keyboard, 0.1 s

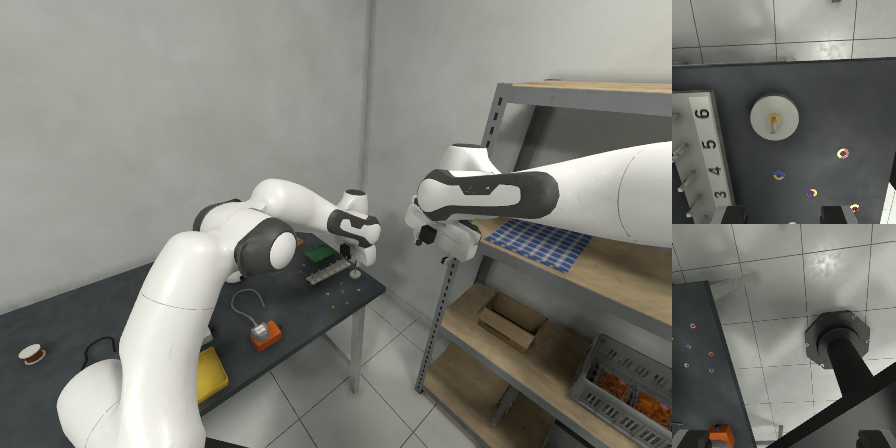R 258 428 586, -9 100 2, 53 6 -85, 80. L 66 640 815, 0 100 1, 60 1 -80, 40. Camera 739, 0 51 86, 100 0 0

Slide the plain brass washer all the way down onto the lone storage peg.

R> a1 L> a3 r3 s2
